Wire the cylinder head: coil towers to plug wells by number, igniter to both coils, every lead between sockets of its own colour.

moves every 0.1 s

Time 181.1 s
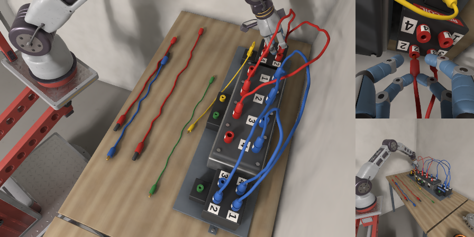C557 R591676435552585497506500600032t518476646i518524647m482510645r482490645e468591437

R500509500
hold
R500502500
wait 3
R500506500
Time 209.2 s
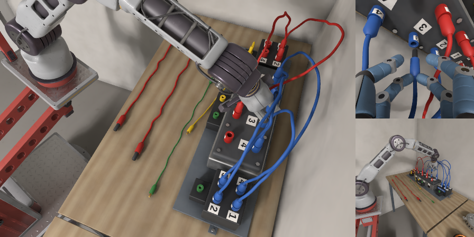C557 R562660360553583520464500593034t518475647i518526646m482510646r482490646e451584396

hold
R501501500500500500500
R501501500
hold
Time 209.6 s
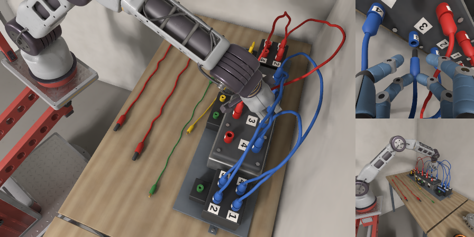C557 R563661360552583521464500593034t518475647i518526646m482510646r482490646e452585396

hold
R500502500497501503500
R500503500496501506500
R501506500496501506500
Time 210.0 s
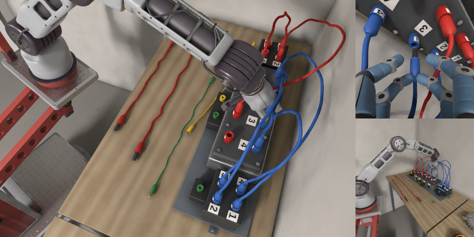C557 R563661360548586518464501593034t518475647i518526646m482510646r482490646e453585396

R501508499497501504500
R500511500
R499513500
R499516500
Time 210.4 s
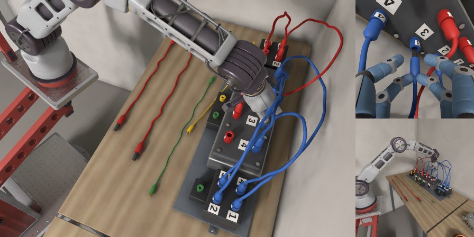C557 R563664360546587517464501593031t518475647i518522646m482510646r482490646e454587397

R499518500
R499520501
R499521501
R499522501
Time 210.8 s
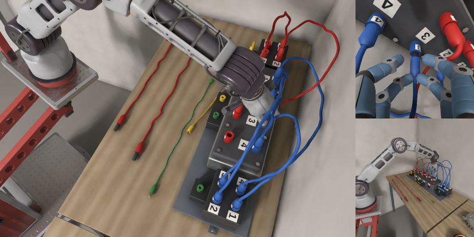C557 R563668360546587517465501593028t518475647i518520645m482510646r482490646e455588396

R499523501
R498522501
R498524501
R498524501
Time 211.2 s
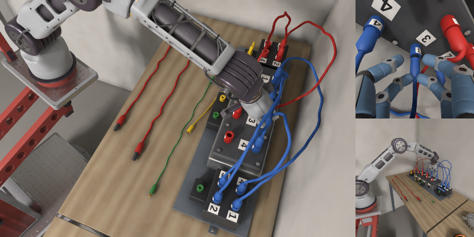C557 R563670359547587517465501593029t518475647i518521645m482511646r482490646e455588396

R499521501
R499513501
R499507502
R499504502
